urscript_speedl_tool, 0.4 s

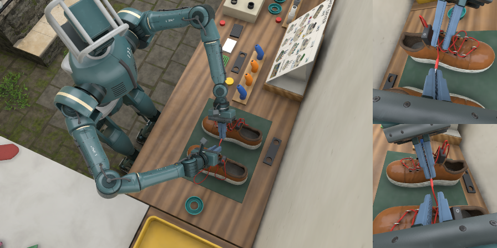R 104 1254 470, 55 60 57, 83 -42 -36, 13. L 133 1261 535, 7 72 -69, -84 42 36, 2. Base. Camera 1392, -2 90 43, 100 2 0

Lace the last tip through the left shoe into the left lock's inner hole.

speedl(in_tool([0.035, -0.007, 0.038, -0.02, 0.42, 0.03]), a=5) # right
rq_move(225) # right
speedl(in_tool([0.001, 0.000, -0.006, -0.02, 0.05, 0.02]), a=5) # left
rq_move(255) # left
set_base([0.000, 0.000, 0.000])
